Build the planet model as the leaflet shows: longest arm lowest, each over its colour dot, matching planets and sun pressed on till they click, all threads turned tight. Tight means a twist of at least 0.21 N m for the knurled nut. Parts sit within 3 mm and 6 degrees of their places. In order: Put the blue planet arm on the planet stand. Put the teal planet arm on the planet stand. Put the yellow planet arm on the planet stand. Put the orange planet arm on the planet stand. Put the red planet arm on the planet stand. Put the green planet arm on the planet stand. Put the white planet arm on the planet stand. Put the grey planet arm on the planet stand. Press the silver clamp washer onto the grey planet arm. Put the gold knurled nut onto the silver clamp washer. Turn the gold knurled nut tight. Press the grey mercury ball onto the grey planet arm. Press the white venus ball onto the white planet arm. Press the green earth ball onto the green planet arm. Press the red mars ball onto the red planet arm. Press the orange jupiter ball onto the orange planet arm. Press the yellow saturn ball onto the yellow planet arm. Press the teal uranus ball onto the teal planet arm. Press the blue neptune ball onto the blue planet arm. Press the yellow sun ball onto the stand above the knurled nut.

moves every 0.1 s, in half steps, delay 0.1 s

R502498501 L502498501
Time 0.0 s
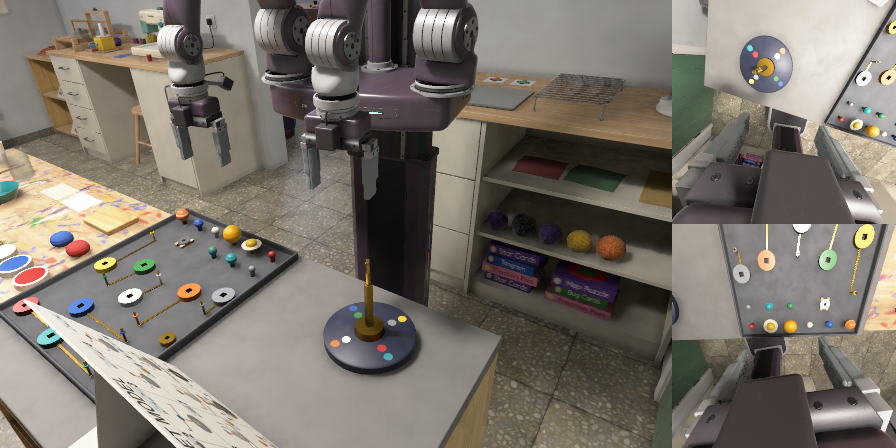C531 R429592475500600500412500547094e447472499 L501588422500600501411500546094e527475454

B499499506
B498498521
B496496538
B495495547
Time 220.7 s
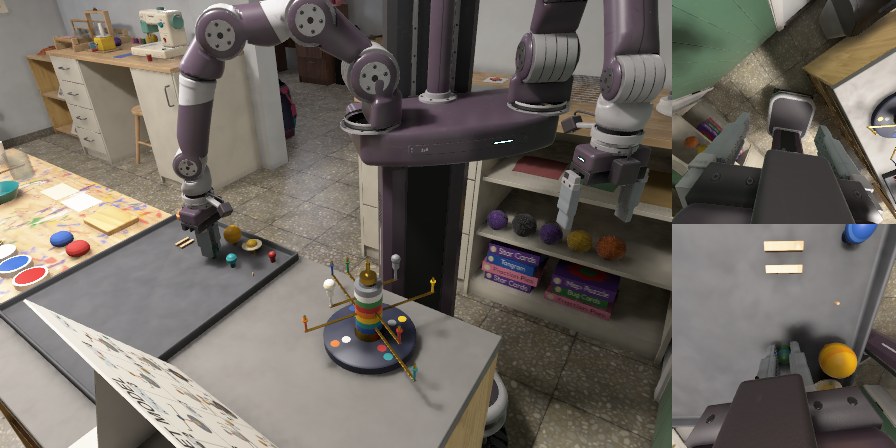C531 R421649474500600500546500589019e449529477 L605605414500600501401500486094e608492456

R513418493
R532402480
R552396465
R573402452
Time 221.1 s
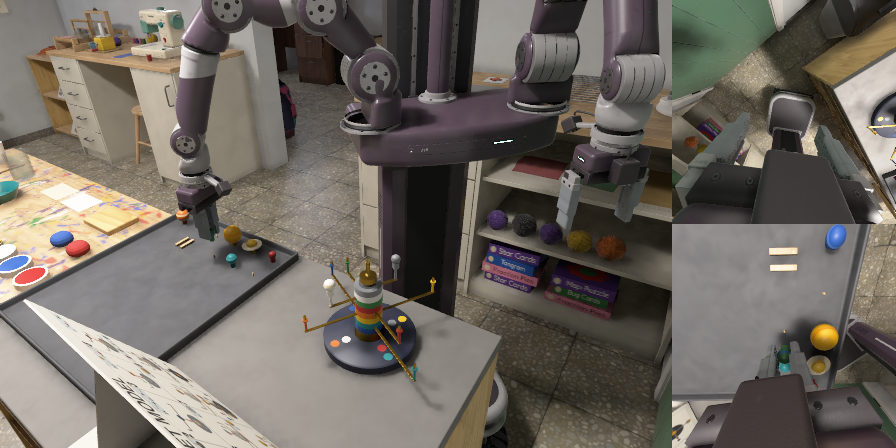C531 R424634472499600500546500589019e456516476 L605605414500600501401500486094e608492456

R587416443
R598438436
R605458431
R609478430
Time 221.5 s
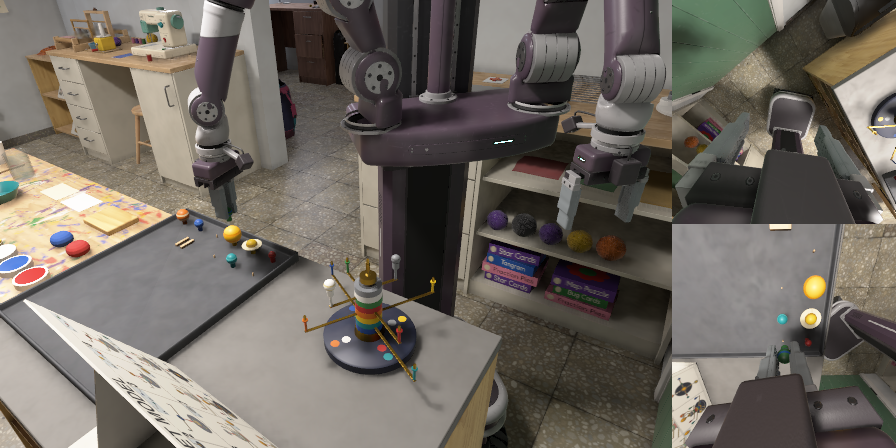C531 R443616459499600501546500589019e476497468 L605605414500600501401500486094e608492456

R611492429
R610498427
R613498429
R613498429
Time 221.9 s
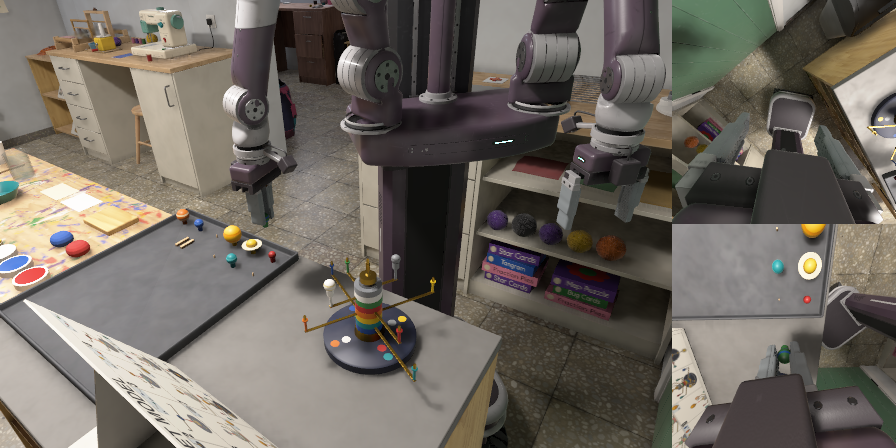C531 R466615444499600501546500589019e489494459 L605605414500600501401500486094e608492456

R611498429
R604500435
R592500444
R568500458
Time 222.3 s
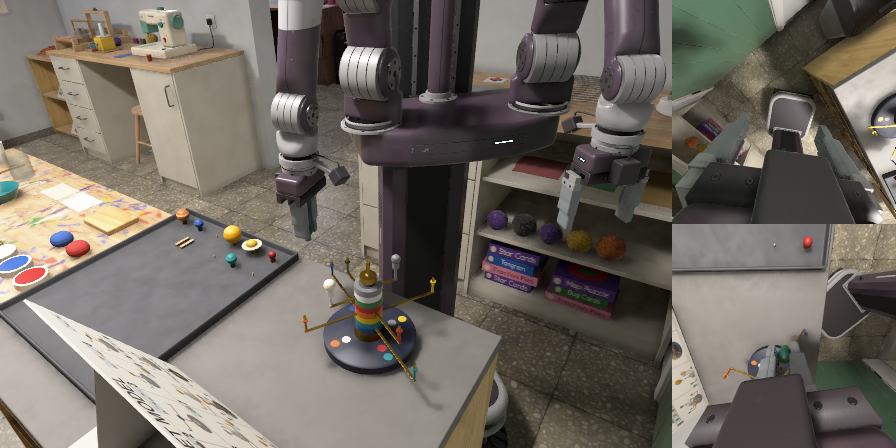C531 R487615430499600501546500589019e501493451 L605605414500600501401500486094e608492456

R543498474
R522498489
hold
hold
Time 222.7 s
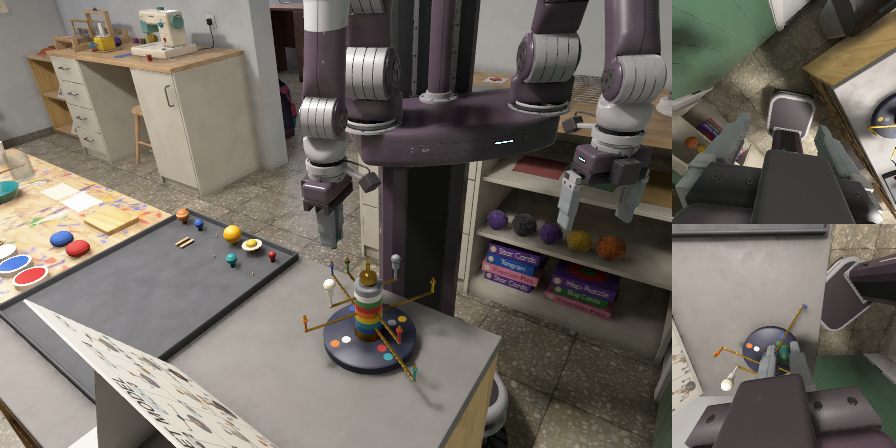C531 R495615425500600500546500589019e504493449 L605605414500600501401500486094e608492456

hold
R515500494
R528502487
R530504487
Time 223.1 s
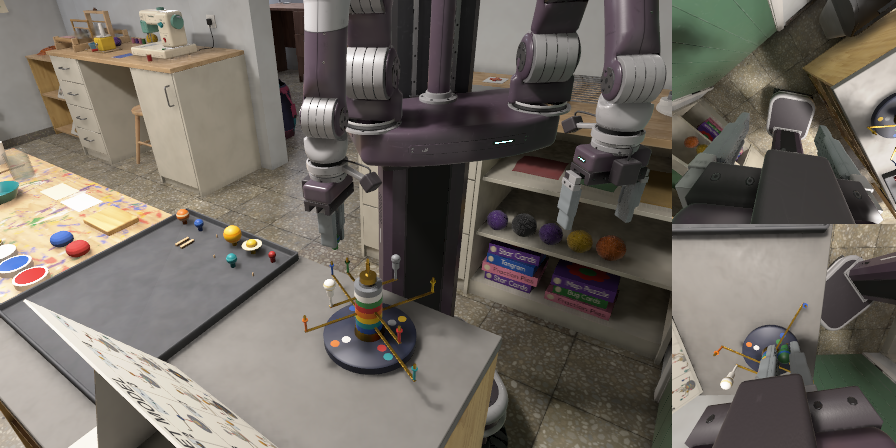C531 R497615425500600500546500589019e506494448 L605605414500600501401500486094e608492456

R522506491
R512512497
R504516501
R500516502
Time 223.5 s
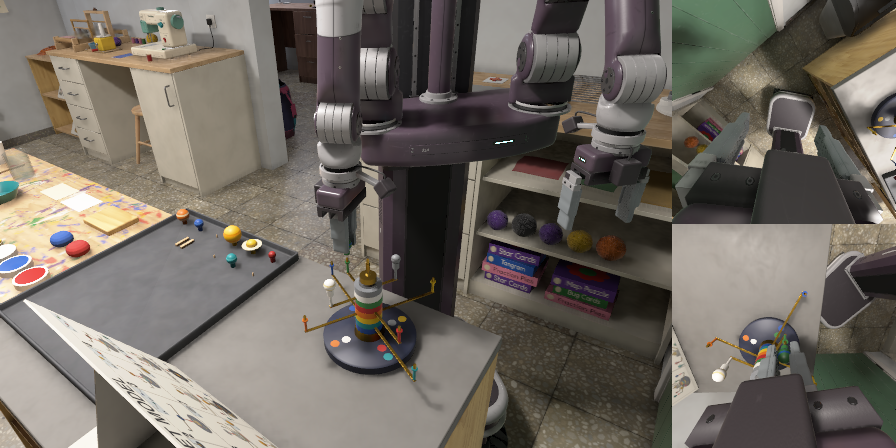C531 R500617423500600500546500589019e507496445 L605605414500600501401500486094e608492456

R500512502
R500506502
hold
hold
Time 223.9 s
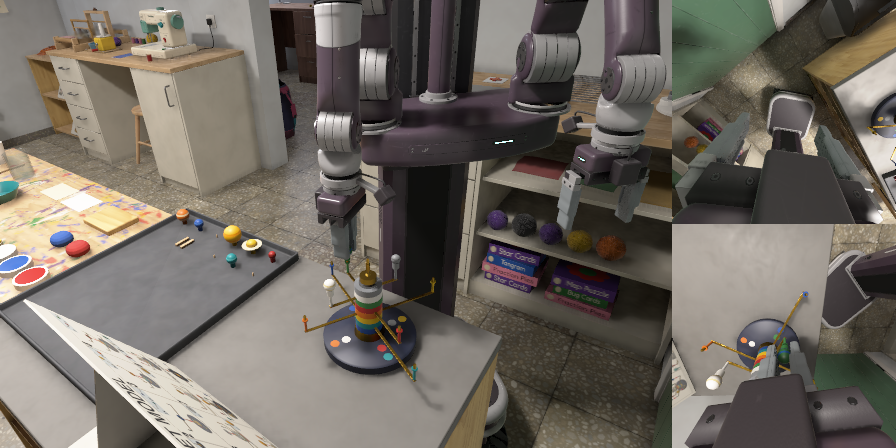C531 R500620423500600500546500589019e507497444 L605605414500600501401500486094e608492456

R500504502
R500510502
R500512502
R500512502
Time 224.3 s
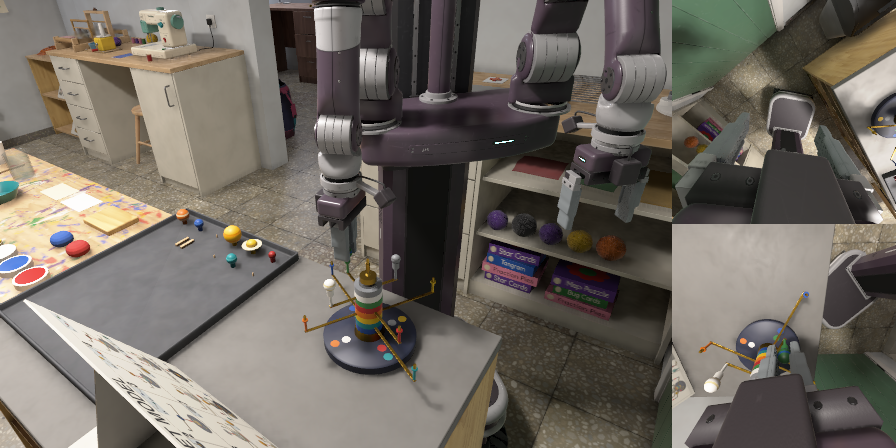C531 R500621423500600500546500589019e506498443 L605605414500600501401500486094e608492456

R500514502
hold
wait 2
R502504500
R502498500
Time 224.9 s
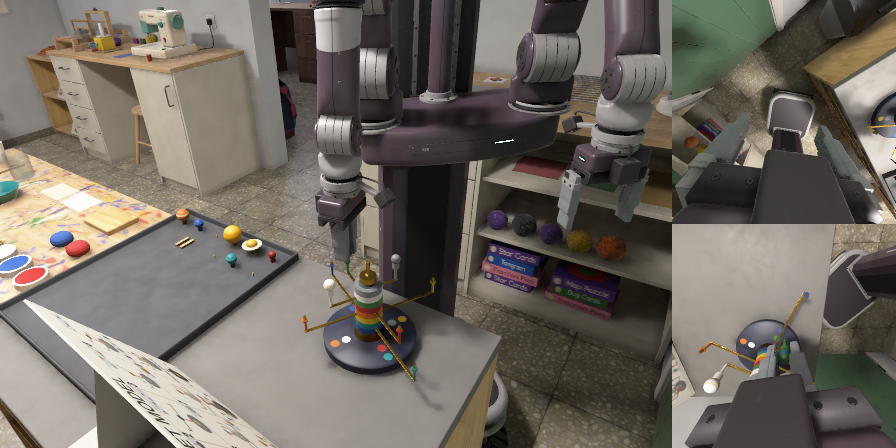C531 R500621423500600499546501589019e506498443 L606605414500600501401500486094e608492456

R502496500
R502494500
hold
hold
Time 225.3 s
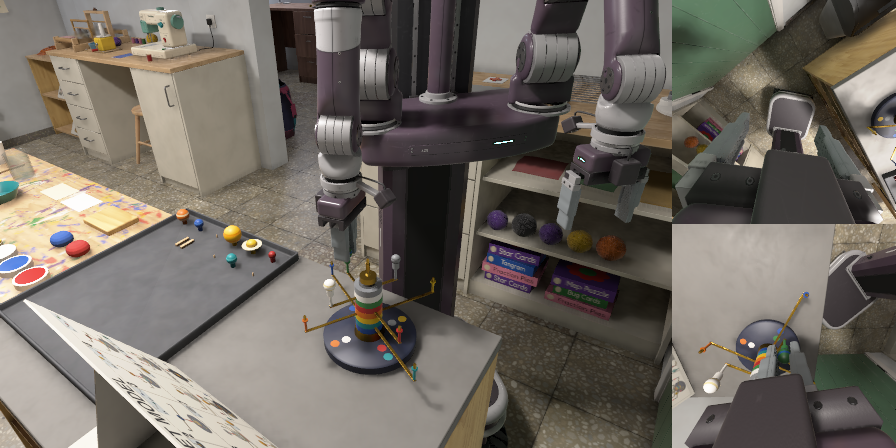C531 R500621423500600500546500589019e507498443 L605605414500600501401500486094e608492456

R500498502
hold
hold
hold
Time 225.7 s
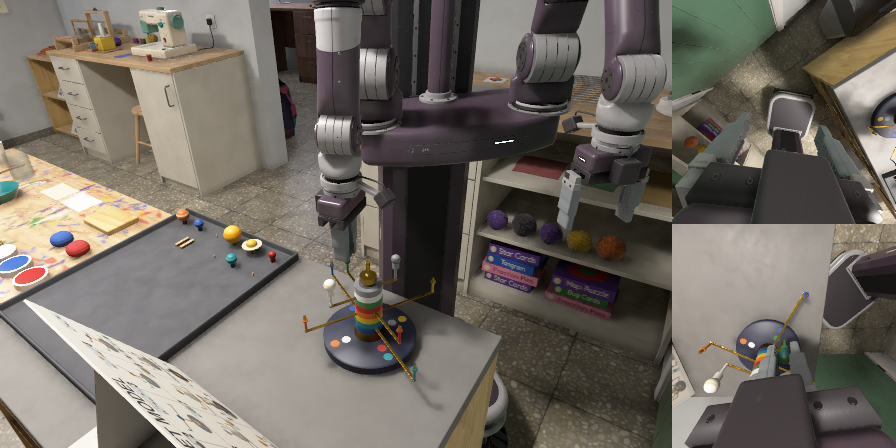C531 R500621423500600500546500589019e506498443 L606605414500600501401500486094e608492456

hold
hold
hold
hold
R500498502500500500512
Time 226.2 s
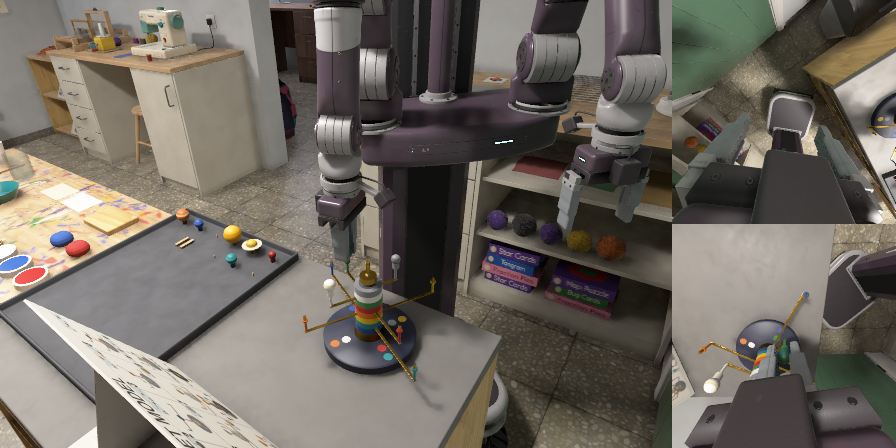C531 R500621423500600500546500589019e506498443 L605605414500600501401500486094e608492456

hold
hold
hold
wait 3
R500496502
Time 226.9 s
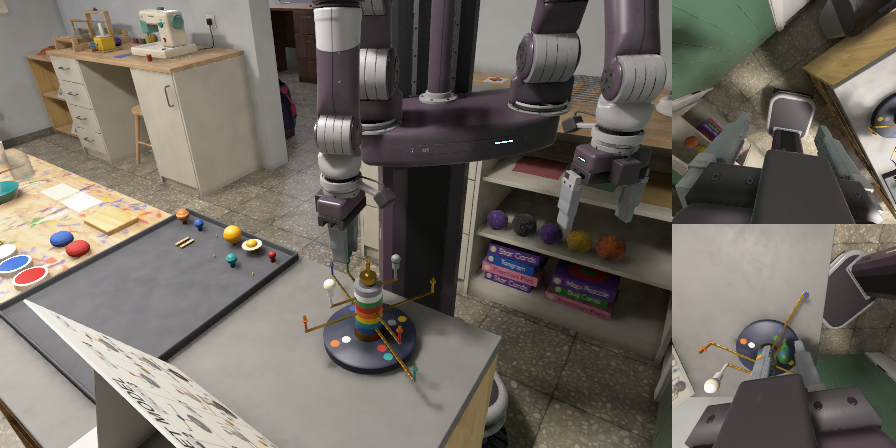C531 R500621423500600500546500589031e506498443 L605605414500600501401500486094e608492456

R500484502
R500472502
R492466510
R479468525499498496500
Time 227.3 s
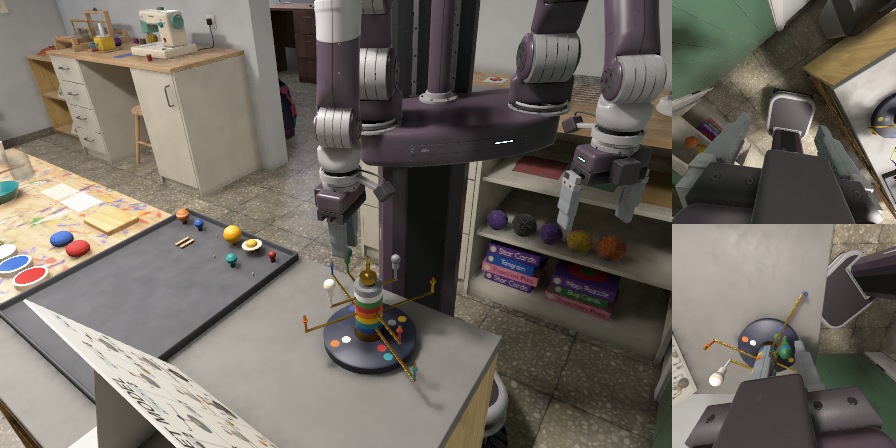C531 R500617423500600500546500589031e507495447 L605605414500600501401500486094e608492456

R459480546496494493500
R439492565496492491500
R424500581495492489500
R418506591495490489500
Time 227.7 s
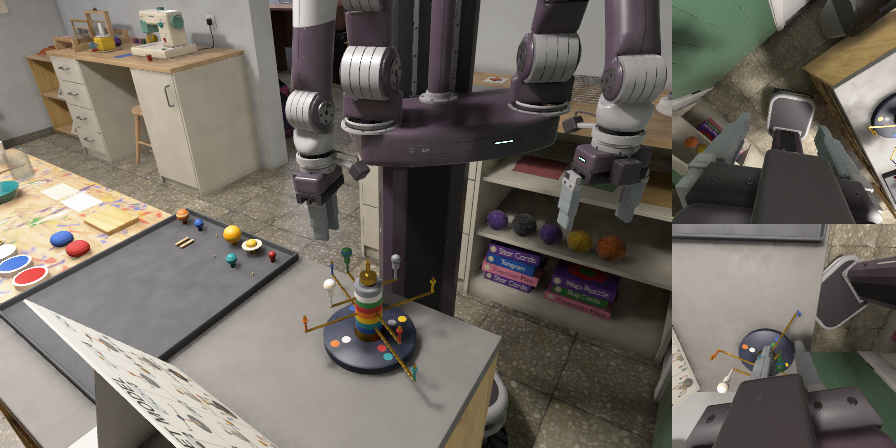C531 R488614435507600496542500591031e498492458 L605605414500600501401500486094e608492456

R417524593495490489500
R418544591497490488500
R425564585498492490500
R430578580498492492500
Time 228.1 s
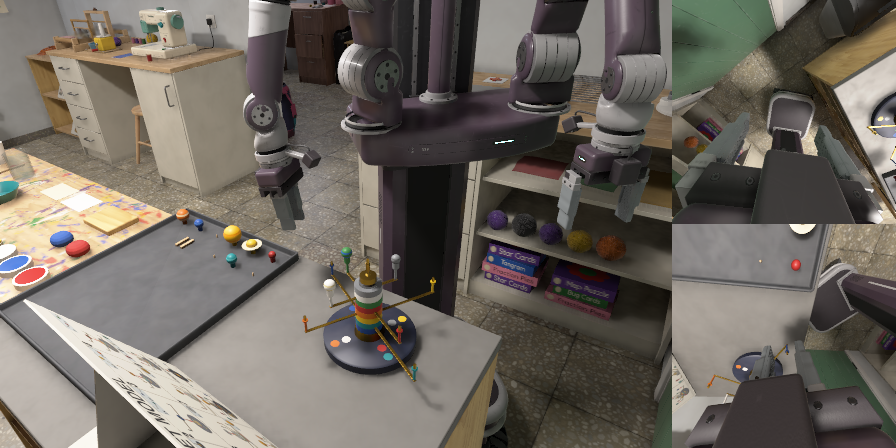C531 R471622453517598493535501593031e482501467 L605605414500600501401500486094e608492456

R436584577498492492500
R440580569498492492500
R457562553501494494500
R471540535501496498500
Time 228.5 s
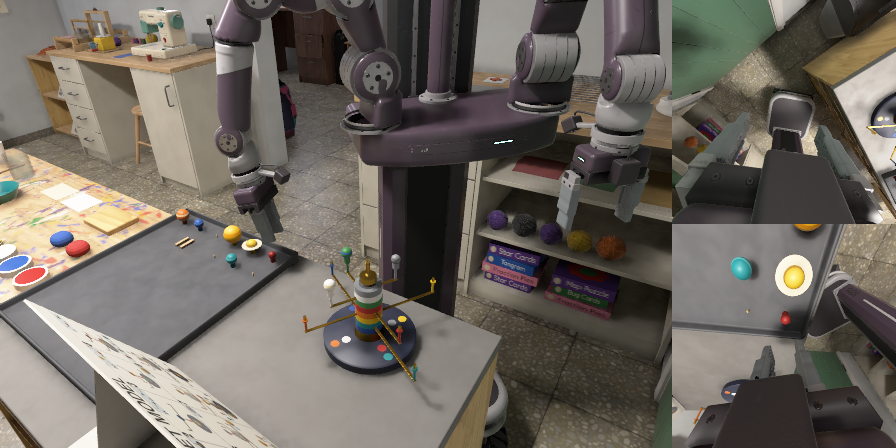C531 R459638466525596491531501595031e465516475 L605604414500600501401500486094e608492456

R488518519
R497506507
hold
hold
